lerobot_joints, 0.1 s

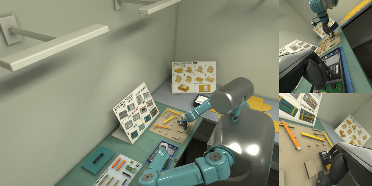R joints 57 51 -76 128 27 -115 124, 413 -283 39, 4 -3 -100, 54 -84 5, 34, tips 15 13 110, 15 81 111, 6 43 74. L joints 78 42 -105 116 33 -24 38, 417 28 24, 11 -24 -96, -41 87 -26, 0, tips 21 -44 80, 17 -47 124, 6 -43 74. Torso joints 292. Base. Camera 14 922 1145, 46 -70 -55, -84 -54 -2
{"right_j1.pos": 57.4, "right_j2.pos": 51.0, "right_j3.pos": -75.8, "right_j4.pos": 128.0, "right_j5.pos": 26.8, "right_j6.pos": -115.0, "right_j7.pos": 123.5, "right_grip.pos": 36, "right_thumb_x.pos": 15.2, "right_thumb_y.pos": 12.7, "right_thumb_z.pos": 109.9, "right_index_x.pos": 15.2, "right_index_y.pos": 81.0, "right_index_z.pos": 110.7, "right_middle_x.pos": 6.3, "right_middle_y.pos": 43.1, "right_middle_z.pos": 74.4, "left_j1.pos": 78.0, "left_j2.pos": 42.4, "left_j3.pos": -104.9, "left_j4.pos": 115.8, "left_j5.pos": 32.8, "left_j6.pos": -23.7, "left_j7.pos": 37.7, "left_grip.pos": 0, "left_thumb_x.pos": 21.1, "left_thumb_y.pos": -43.9, "left_thumb_z.pos": 80.2, "left_index_x.pos": 17.4, "left_index_y.pos": -46.6, "left_index_z.pos": 124.1, "left_middle_x.pos": 5.9, "left_middle_y.pos": -43.2, "left_middle_z.pos": 74.2, "t1.pos": 292.3, "forward.pos": 0.0, "left.pos": 0.0, "turn_left.pos": 0.0}

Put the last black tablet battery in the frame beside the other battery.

{"right_j1.pos": 69.0, "right_j2.pos": 51.4, "right_j3.pos": -86.4, "right_j4.pos": 123.2, "right_j5.pos": 39.5, "right_j6.pos": -115.7, "right_j7.pos": 139.5, "right_grip.pos": 36, "right_thumb_x.pos": 15.2, "right_thumb_y.pos": 12.0, "right_thumb_z.pos": 110.3, "right_index_x.pos": 15.1, "right_index_y.pos": 81.0, "right_index_z.pos": 110.6, "right_middle_x.pos": 6.4, "right_middle_y.pos": 43.1, "right_middle_z.pos": 73.7, "left_j1.pos": 77.7, "left_j2.pos": 42.2, "left_j3.pos": -105.2, "left_j4.pos": 115.3, "left_j5.pos": 32.7, "left_j6.pos": -23.8, "left_j7.pos": 37.6, "left_grip.pos": 0, "left_thumb_x.pos": 21.4, "left_thumb_y.pos": -44.2, "left_thumb_z.pos": 80.5, "left_index_x.pos": 17.4, "left_index_y.pos": -48.6, "left_index_z.pos": 125.1, "left_middle_x.pos": 5.8, "left_middle_y.pos": -43.2, "left_middle_z.pos": 74.1, "t1.pos": 291.0, "forward.pos": 0.0, "left.pos": 0.0, "turn_left.pos": 0.0}
